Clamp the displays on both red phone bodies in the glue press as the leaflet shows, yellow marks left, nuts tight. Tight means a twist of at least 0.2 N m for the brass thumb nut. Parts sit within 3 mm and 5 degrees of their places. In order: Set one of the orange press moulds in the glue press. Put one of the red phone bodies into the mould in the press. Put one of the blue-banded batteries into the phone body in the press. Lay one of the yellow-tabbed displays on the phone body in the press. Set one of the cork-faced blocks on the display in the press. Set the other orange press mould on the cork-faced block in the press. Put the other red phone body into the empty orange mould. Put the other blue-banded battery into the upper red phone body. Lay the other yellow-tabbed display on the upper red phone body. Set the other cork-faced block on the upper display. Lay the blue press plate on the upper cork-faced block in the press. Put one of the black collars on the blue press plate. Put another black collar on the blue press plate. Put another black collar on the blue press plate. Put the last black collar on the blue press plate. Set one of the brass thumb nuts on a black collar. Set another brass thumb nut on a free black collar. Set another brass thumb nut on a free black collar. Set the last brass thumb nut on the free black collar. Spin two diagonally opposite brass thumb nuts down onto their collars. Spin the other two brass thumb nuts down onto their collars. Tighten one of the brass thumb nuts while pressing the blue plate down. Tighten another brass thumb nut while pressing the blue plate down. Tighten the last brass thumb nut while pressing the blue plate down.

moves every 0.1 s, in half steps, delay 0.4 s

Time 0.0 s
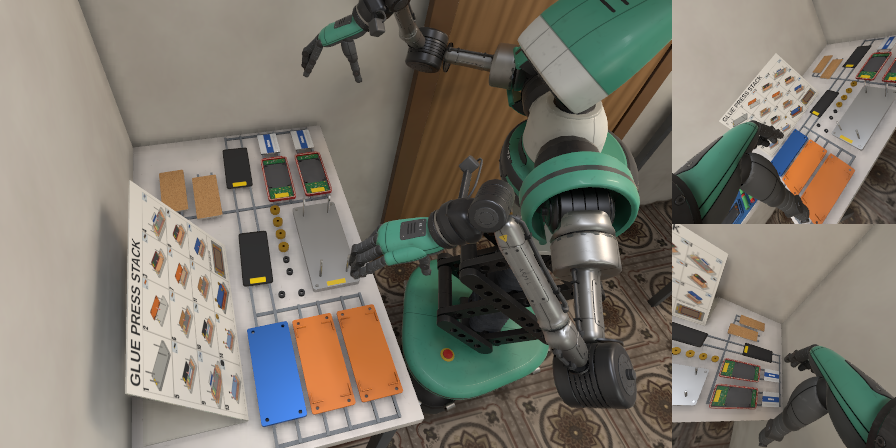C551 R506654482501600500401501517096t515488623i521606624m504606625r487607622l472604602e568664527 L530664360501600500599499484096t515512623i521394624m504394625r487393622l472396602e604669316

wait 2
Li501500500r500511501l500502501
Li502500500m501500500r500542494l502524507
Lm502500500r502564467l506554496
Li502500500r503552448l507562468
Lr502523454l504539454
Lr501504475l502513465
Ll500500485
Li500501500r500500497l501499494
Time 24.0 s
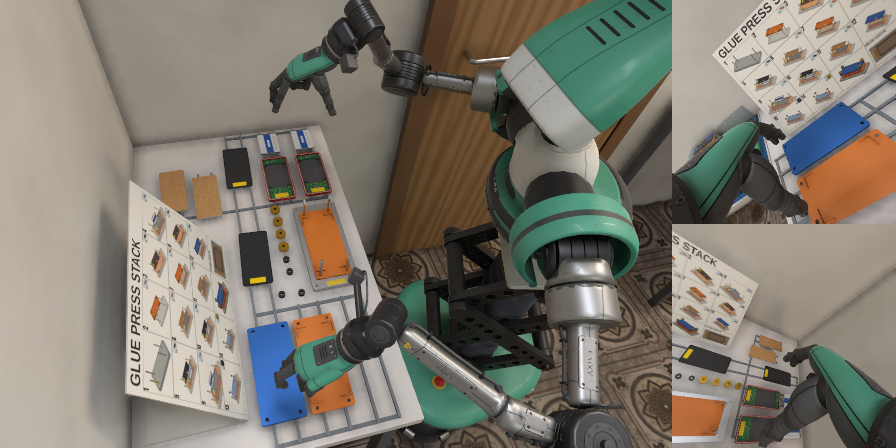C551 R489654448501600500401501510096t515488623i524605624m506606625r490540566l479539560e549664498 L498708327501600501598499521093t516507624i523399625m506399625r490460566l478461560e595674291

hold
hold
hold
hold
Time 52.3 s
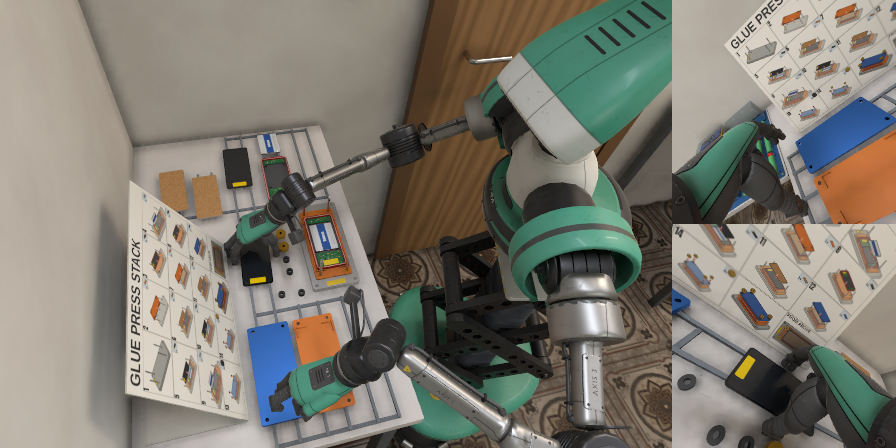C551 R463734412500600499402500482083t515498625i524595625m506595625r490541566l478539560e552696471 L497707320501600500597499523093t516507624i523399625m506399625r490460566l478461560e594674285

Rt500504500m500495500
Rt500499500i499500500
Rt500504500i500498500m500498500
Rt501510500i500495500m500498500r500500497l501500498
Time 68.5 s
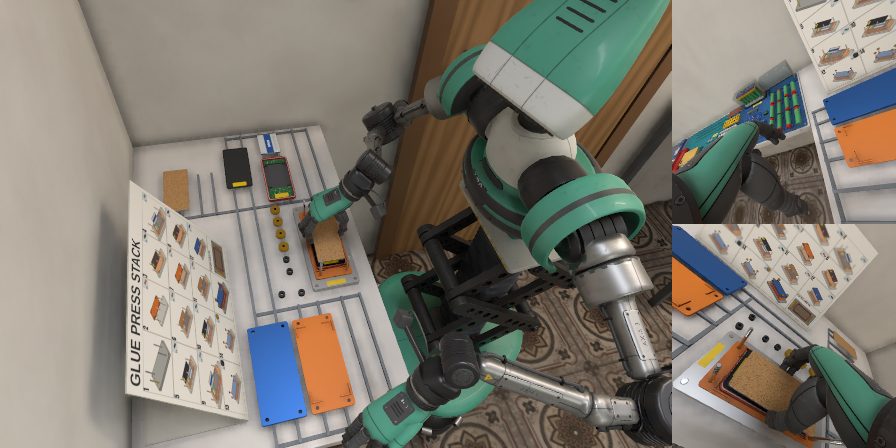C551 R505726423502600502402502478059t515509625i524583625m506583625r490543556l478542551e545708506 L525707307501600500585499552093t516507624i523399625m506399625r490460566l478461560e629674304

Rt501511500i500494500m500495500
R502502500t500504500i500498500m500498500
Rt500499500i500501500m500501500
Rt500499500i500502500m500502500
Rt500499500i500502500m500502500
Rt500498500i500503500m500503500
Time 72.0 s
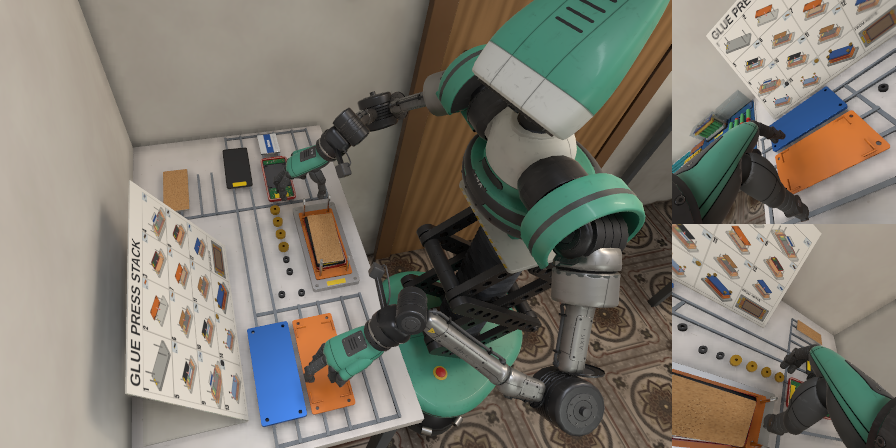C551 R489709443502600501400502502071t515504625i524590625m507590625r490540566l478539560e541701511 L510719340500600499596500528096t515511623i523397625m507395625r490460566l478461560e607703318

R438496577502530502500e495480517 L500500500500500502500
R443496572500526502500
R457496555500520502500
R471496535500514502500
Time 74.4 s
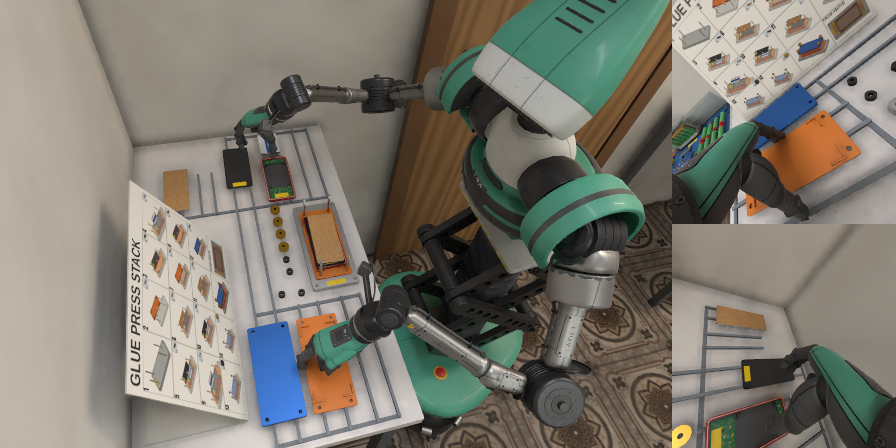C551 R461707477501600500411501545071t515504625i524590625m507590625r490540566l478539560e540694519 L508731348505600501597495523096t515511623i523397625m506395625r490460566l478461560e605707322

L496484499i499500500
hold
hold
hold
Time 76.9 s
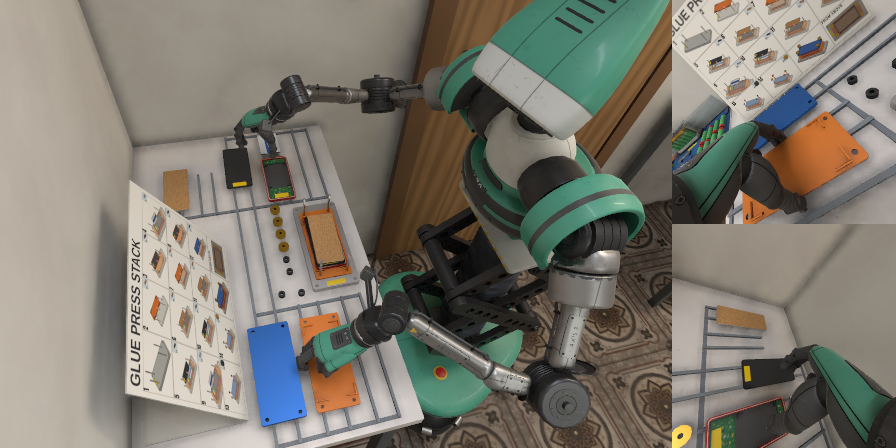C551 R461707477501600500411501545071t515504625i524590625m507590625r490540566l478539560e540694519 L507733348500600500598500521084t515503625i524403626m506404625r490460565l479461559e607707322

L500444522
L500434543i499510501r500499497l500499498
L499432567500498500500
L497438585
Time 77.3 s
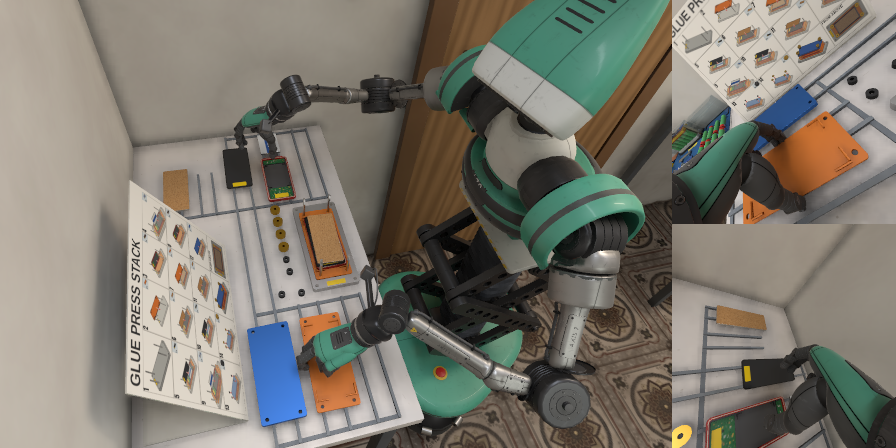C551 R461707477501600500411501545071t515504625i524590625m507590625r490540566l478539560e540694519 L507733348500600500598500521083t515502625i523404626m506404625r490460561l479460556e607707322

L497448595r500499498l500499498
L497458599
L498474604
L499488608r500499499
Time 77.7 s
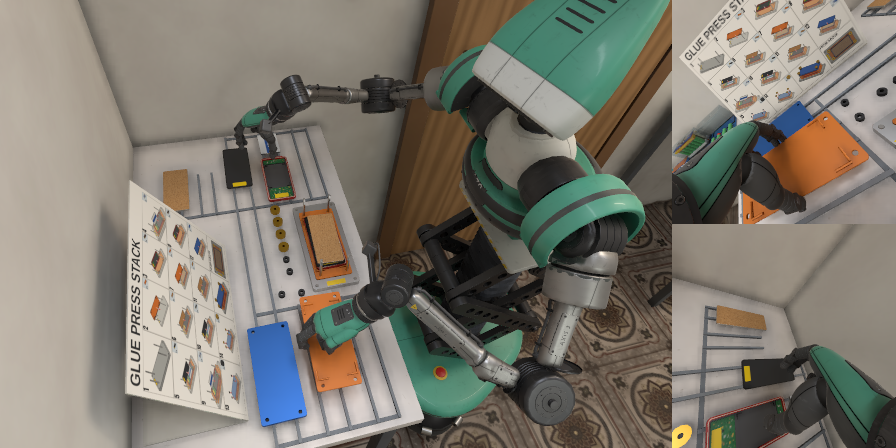C551 R461707477501600500411501545071t515504625i524590625m507590625r490540566l478539560e540694519 L507719356500600500598500521083t515502625i524405626m507404625r490459558l478459553e598707324

L499496610
L497498607
L497500607e450496568
L499500608e448482559
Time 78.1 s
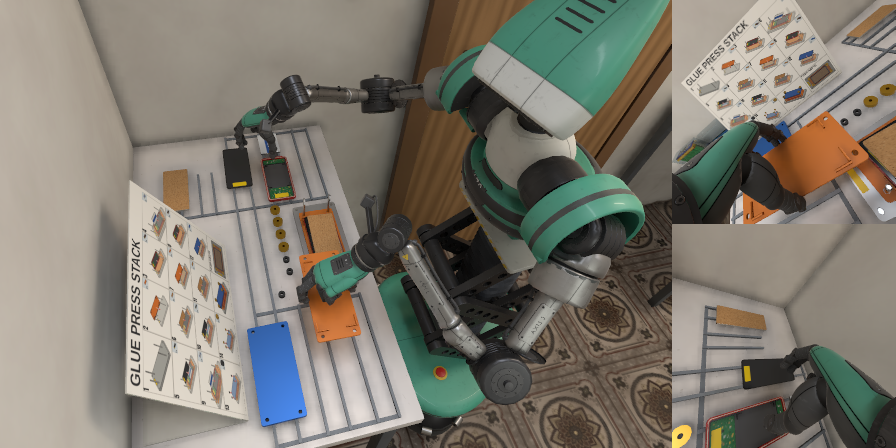C551 R461707477501600500411501545071t515504625i524590625m507590625r490540566l478539560e540694519 L506710377500600500598500522083t515502625i524405626m507404625r490458556l478458551e583708334

L499498606502498500500e442464544
L499500596e443452531
L499508569e460460519
L498514540e478474506
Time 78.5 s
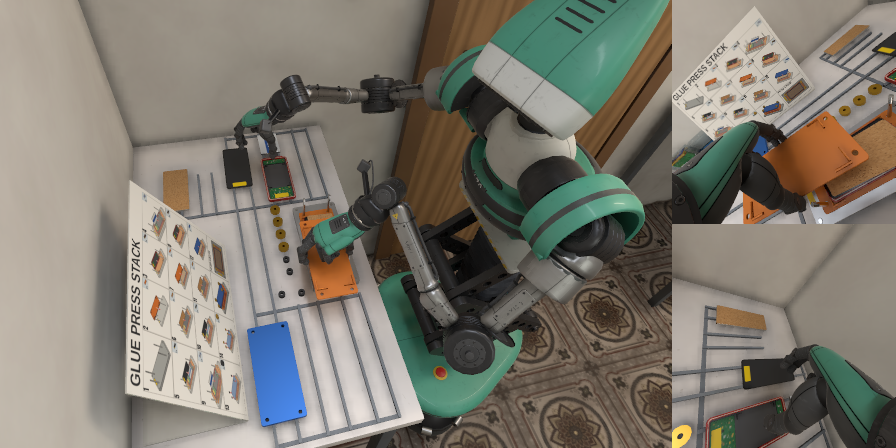C551 R461707477501600500411501545071t515504625i524590625m507590625r490540566l478539560e540694519 L505710400500600499598500522083t515502625i524405626m507404625r490458556l478458551e572709348

L501510516e490488500
L501504504
hold
L500498498500500500500
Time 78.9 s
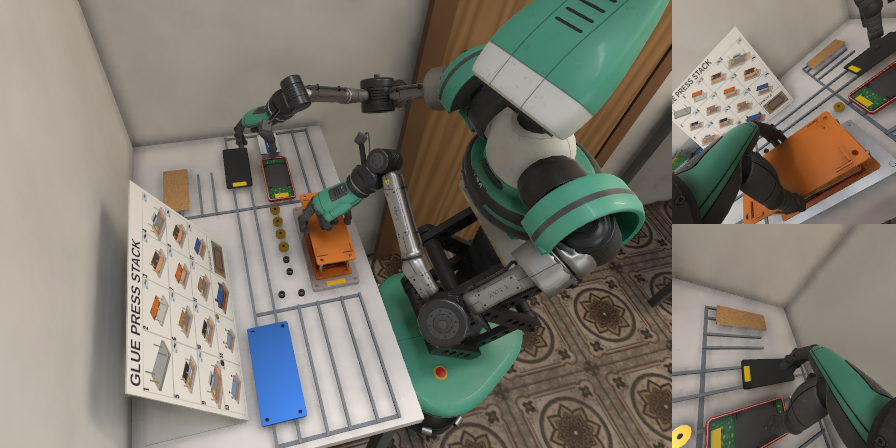C551 R461707477501600500411501545071t515504625i524590625m507590625r490540566l478539560e540694519 L505711420500600499597500523083t515502625i524405626m507404625r490458556l478458551e561701356

L500500498
L500504500498498500500
L498508500e495488497
L498508500e494484491
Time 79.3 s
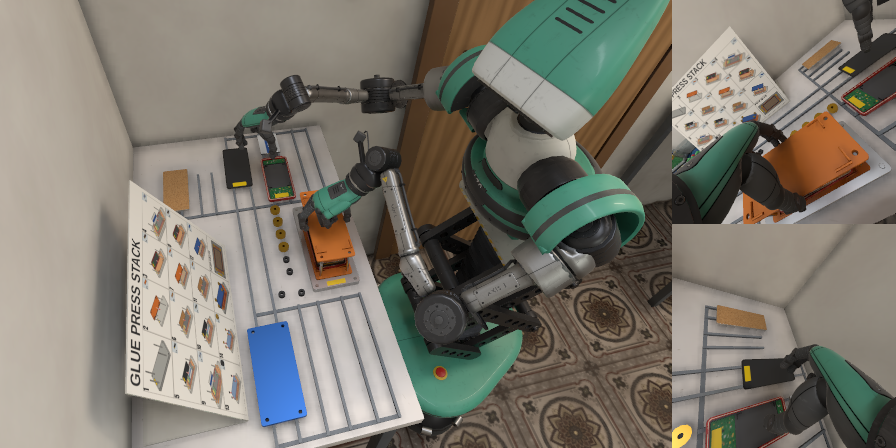C551 R461707477501600500411501545071t515504625i524590625m507590625r490540566l478539560e540694519 L505712422500600500597500523083t515502625i524405626m507404625r490458556l478458551e560699356

L498508498e494486489
L500510500e496490491
L500510500e496490491
L502510500e496490491
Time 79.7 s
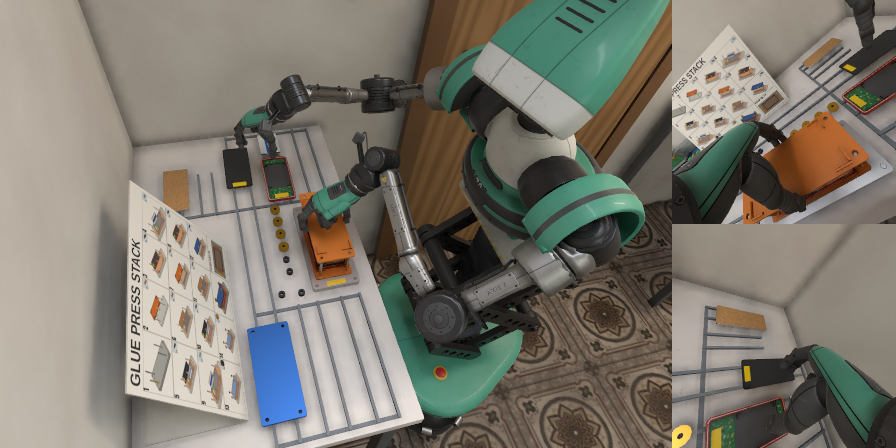C551 R461707477501600500411501545071t515504625i524590625m507590625r490540566l478539560e540694519 L505713422500600499597500524083t515502625i524405626m507404625r490458556l478458551e559699356

L502510498e496490491
L500510500e497490493
L500510500e497488493
L500510500e495488493
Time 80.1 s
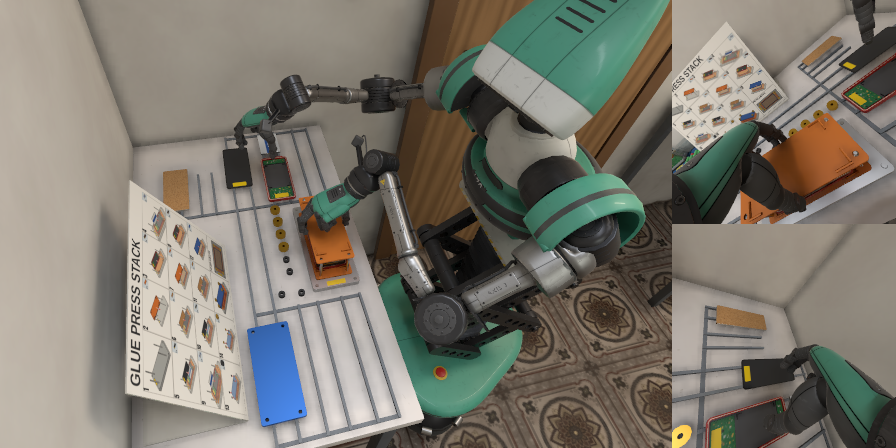C551 R461707477501600500411501545071t515504625i524590625m507590625r490540566l478539560e540694519 L505716422500600499597500524083t515502625i524405626m507405625r490458556l478458551e558696353

L500510498e495490493
L500510500e499496496
L500510500
L502512500
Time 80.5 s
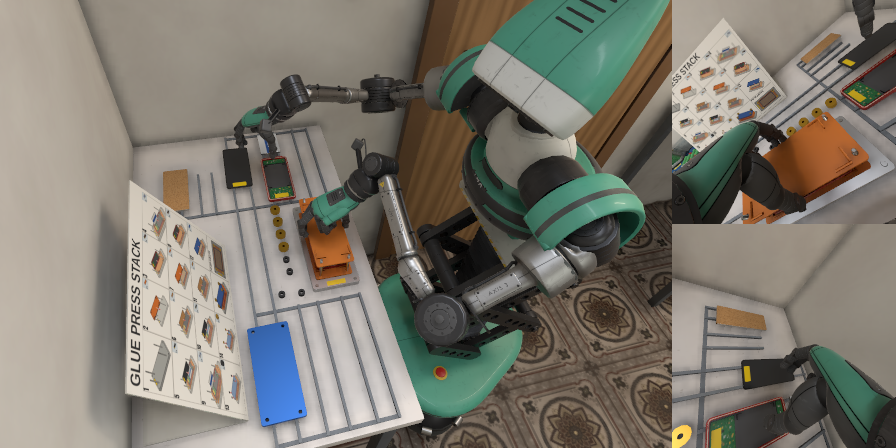C551 R461707477501600500411501545071t515504625i524590625m507590625r490540566l478539560e540694519 L505718422500600499597500524083t515502625i524405626m507404625r490458556l478458551e558694351

L500498500
Lt500480501i500511501r499499500
L500498500
hold
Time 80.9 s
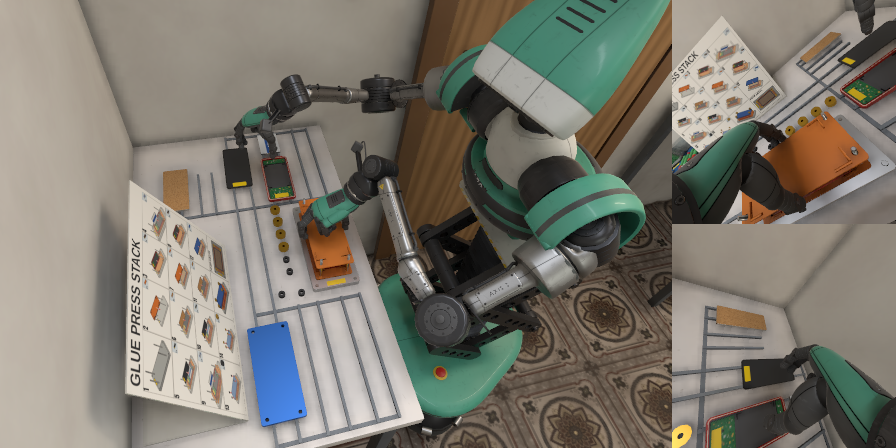C551 R461707477501600500411501545071t515504625i524590625m507590625r490540566l478539560e540694519 L505720422499600499597501524083t515503625i524405626m506405625r490458556l478458551e557693350

hold
hold
L500500500
L502504500
L502508498502500500500
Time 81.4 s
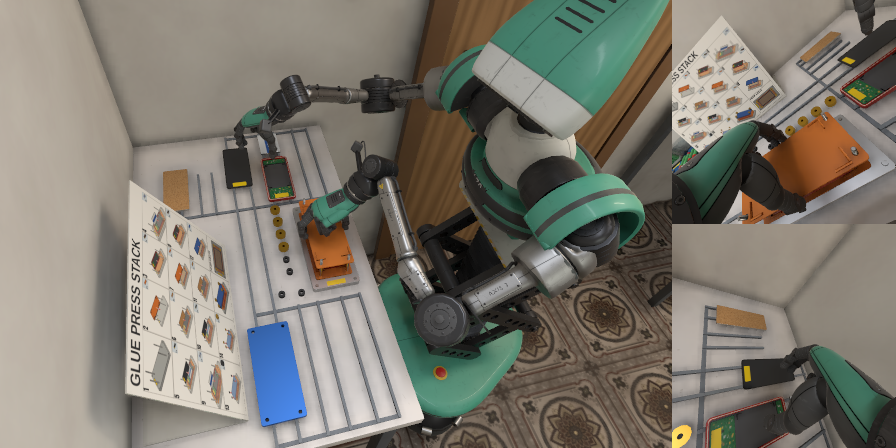C551 R461707477501600500411501545071t515504625i524590625m507590625r490540566l478539560e540694519 L505719422500600499597501524083t515503625i524405626m507405625r489457556l478458551e557693350

L502510498
L502510500
L500510500
L500510500
L500510500
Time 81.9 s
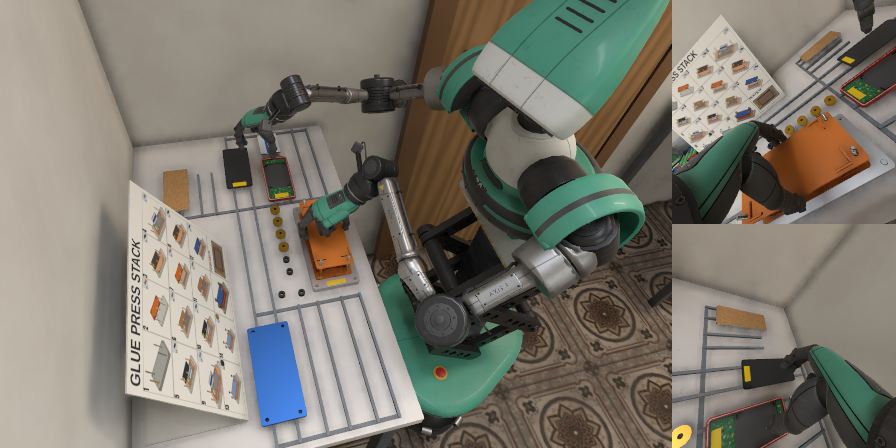C551 R461707477501600500411501545071t515504625i524590625m507590625r490540566l478539560e540694519 L505720422500600499597501524083t514503625i524405626m507405625r489457556l478458551e558693350

L502510500
L502510500
L500510500
L500510500
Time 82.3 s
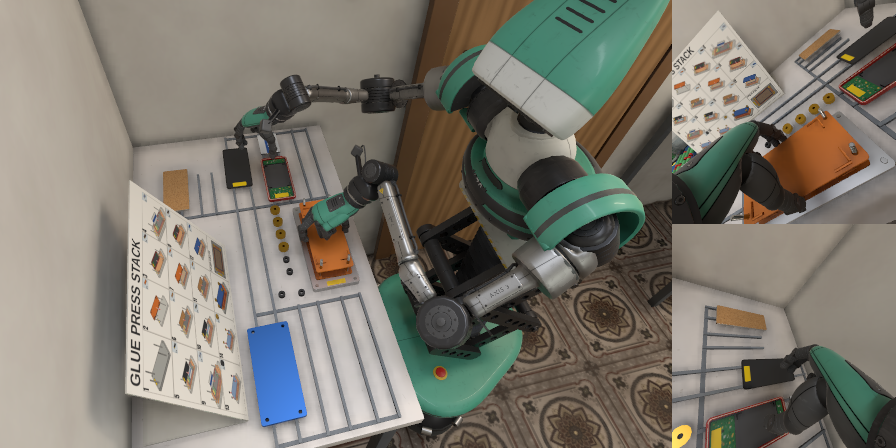C551 R461707477501600500411501545071t515504625i524590625m507590625r490540566l478539560e540694519 L505723422500600500597500524083t514503625i524405626m507405625r489457556l478458551e559694350

L502508500
hold
hold
Lt500483501i499509501m499509500
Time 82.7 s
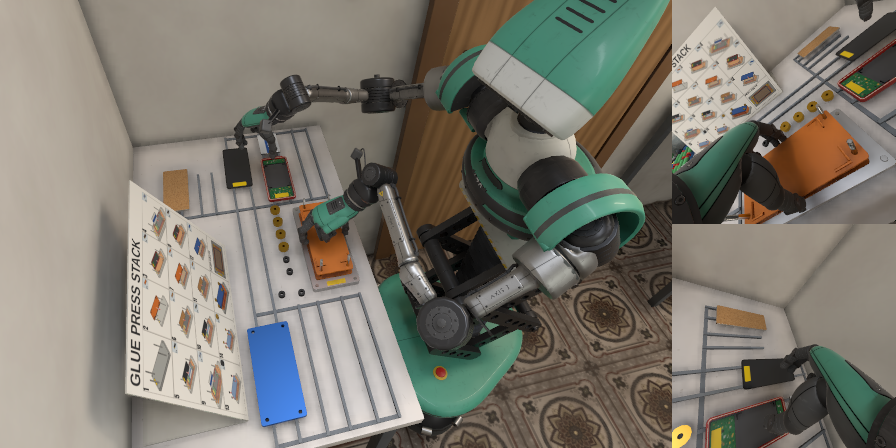C551 R461707477501600500411501545071t515504625i524590625m507590625r490540566l478539560e540694519 L505725422500600500597500524083t514503625i524405626m507405625r489457556l478458551e559695349

Lt500493501i500504501m500504500
Lt500501500i500499500m500499500
Lt500501500i500499500
Lt500502500i500498500m500498500
Lt500502500i500498500m500498500
Lt500504500i500496500m500496500
Lt500502500m500496500r500500501l500500501
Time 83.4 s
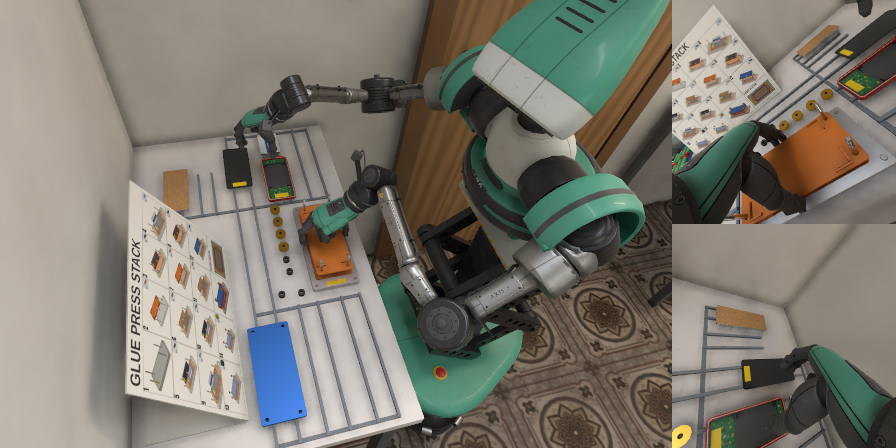C551 R461707477501600500411501545071t515504625i524590625m507590625r490540566l478539560e540694519 L505726422499600500597501524085t515504624i524404626m506404625r489457556l478458551e560696349

Lt500501500r500503503l501502503
Li500499500m500498500r500502506l501503504
Lt501501500r500500504l501502505
Lr500500503
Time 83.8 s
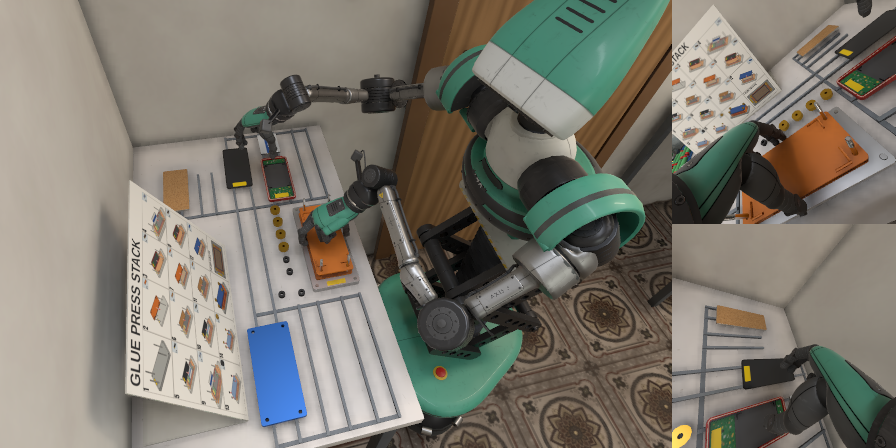C551 R461707477501600500411501545071t515504625i524590625m507590625r490540566l478539560e540694519 L505726422500600500597500524091t514507624i524401626m507401625r489457556l478458551e560696349

Lr500500502l500500503
Lr500500502
Lr500500502
Lr500500502l501500502
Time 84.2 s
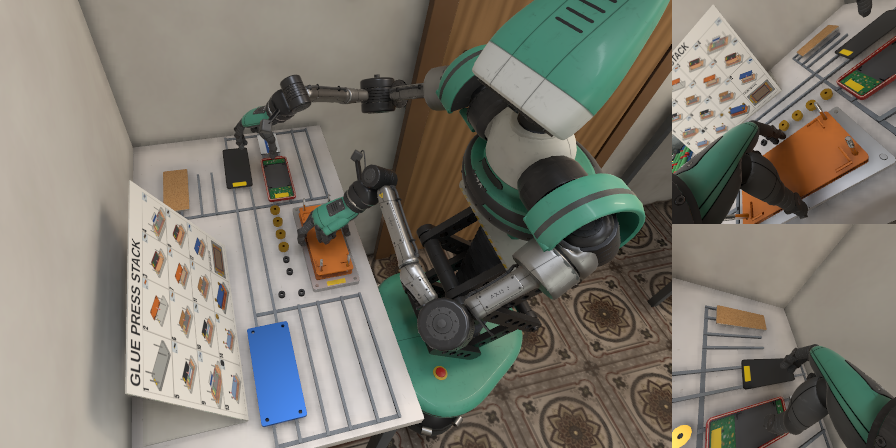C551 R461707477501600500411501545071t515504625i524590625m507590625r490540566l478539560e540694519 L505726422500600500597500524095t514508624i524398625m507398625r490459560l478461555e560696349

Re501518484 Lr500500502
R500498500e505538462
Re508548449 Lr500501501
Re509546445
Re508544440
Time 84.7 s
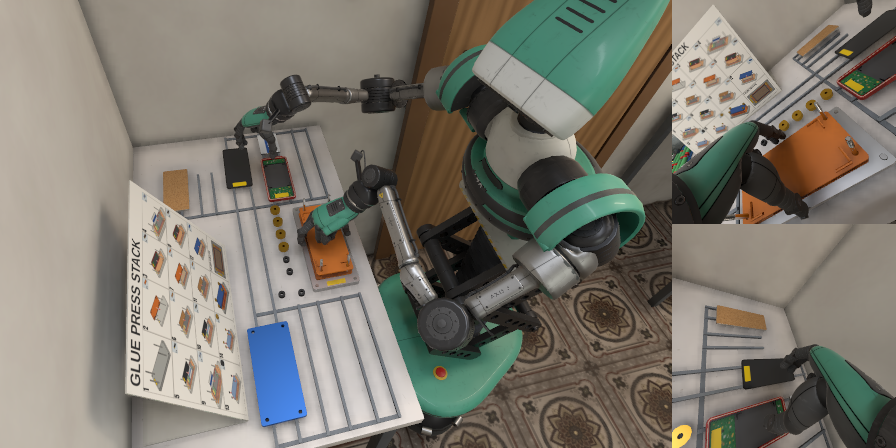C551 R461707477501600500411501545071t515504625i524590625m507590625r490540566l478539560e540694519 L505726422500600500597500524096t515509624i524398625m507398625r490459564l478461559e560696349

Re509540436
Re507530446
hold
hold
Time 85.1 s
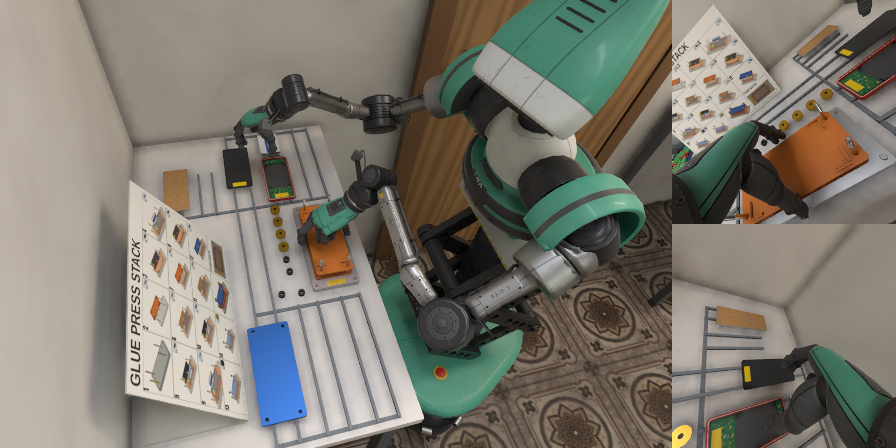C551 R461707477501600499411501545071t515504625i524590625m507590625r490540566l478539560e541703509 L505726422500600500597500524096t515509624i524398625m507398625r490460566l479461560e560696349

hold
L500500500
Rt500499500i500501500m500501500
R502502500500498500500t500493500i500507500m500506500 L500488498
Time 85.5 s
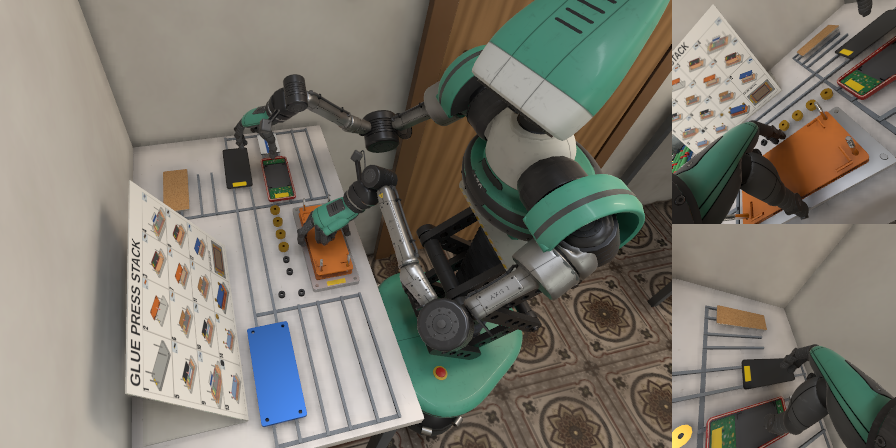C551 R461707477501600500411501545071t515504625i524590625m507590625r490540566l478539560e543709499 L505726422500600500597500524096t515509624i524398625m507398625r490460566l479461560e560696349

R506506501500492500500t500492500i500508500m500508500 L500468500
R512512502500482502500m500506500 L501440496e486474497
R516518501500474502500 L501416484500502500500
R520524500500470500500 L503424456500506500500
R522526500500468500500 L504458417500512500500
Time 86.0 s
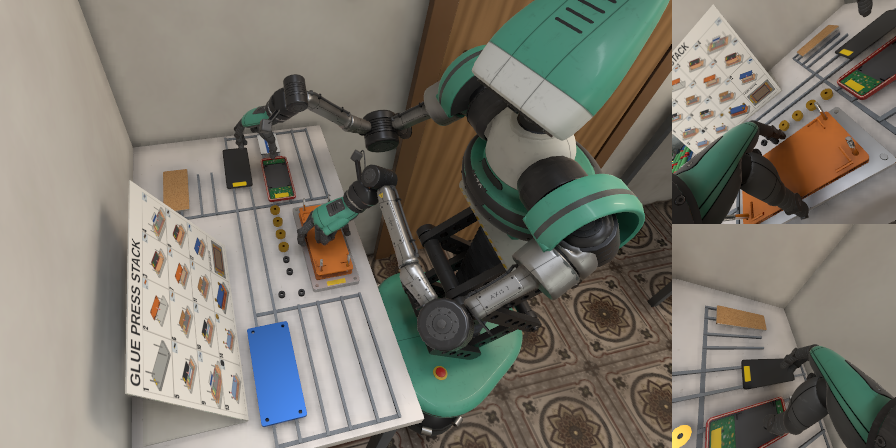C551 R461708477501600500410501544074t515502625i524592625m507592625r490540566l478539560e543709499 L505725422500600500597500524096t515509624i524398625m507398625r490460566l479461560e559696349

R524530501500466502500 L505484391500516498500
R527534499500466502500 L506492385500516498500
R528536502500466500500 L506494387498516498500e572482404
R524534503500466500500 L506494387498516498500e579474410
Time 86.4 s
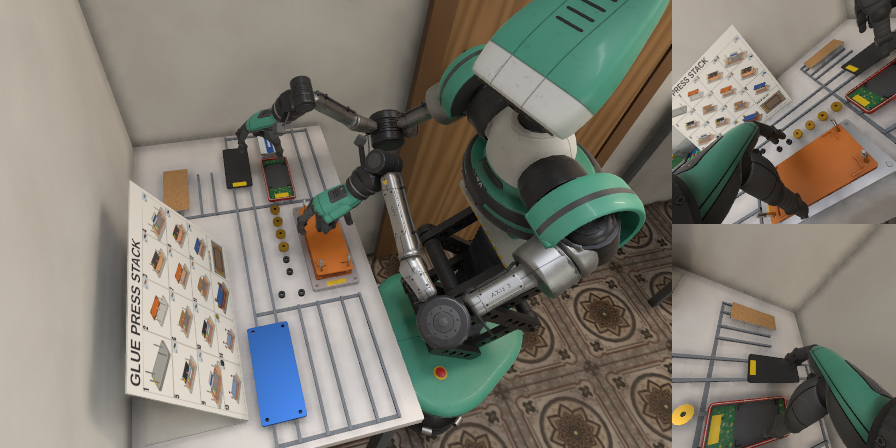C551 R464711477501600500404501528087t515496625i524598625m507598625r490540566l478539560e548712503 L505711418499600500598501522096t515509624i524398625m507398625r490460566l479461560e558690346

R520530502498466502500 L506494387500516498500
R514522501498468502500 L506494387500514500500
R510518500500476500500 L506496387500514500500
R506516501500486500500 L505494391500514498500
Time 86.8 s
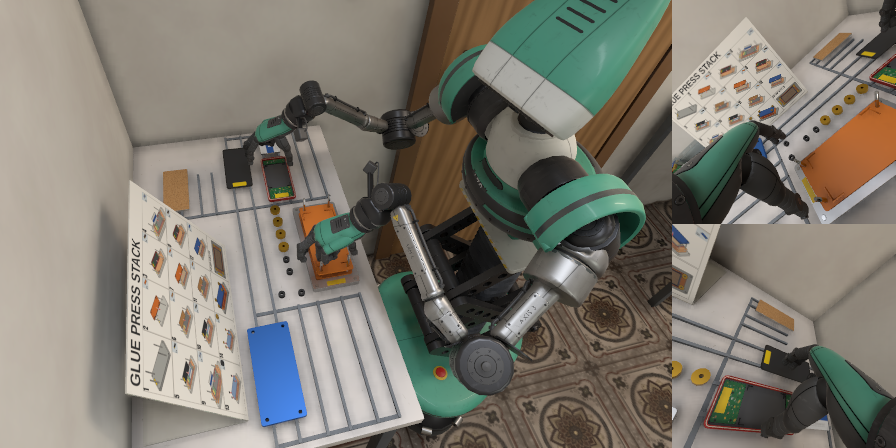C551 R470718477500600500400500504087t515496625i524598625m507598625r490540566l478539560e558715510 L506709394500600500599500510096t515509624i524398625m507398625r490460566l479461560e571688326

R502514500500492500500 L504496409500512498500
L503496435500508500500
L501498464500506500500
hold
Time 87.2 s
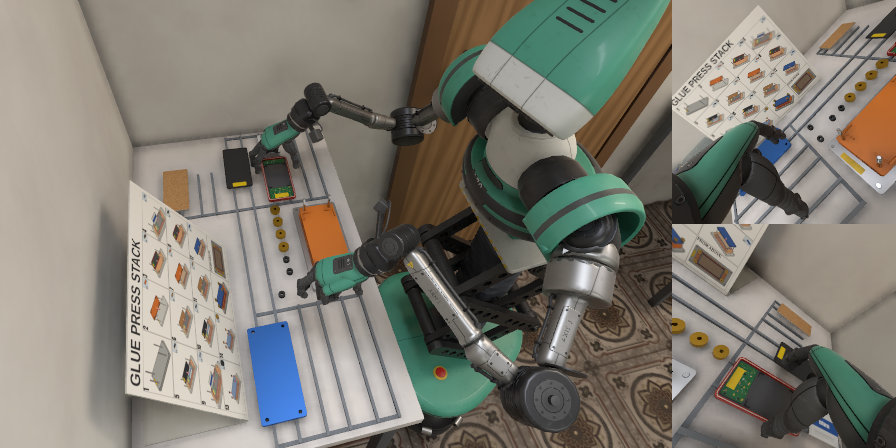C551 R473724477499600499402499481087t515496625i524598625m507598625r490540566l478539560e564716514 L507707370501600500600499499096t515509624i524398625m507398625r490460566l479461560e589682311

L500500498
hold
R502498500
hold
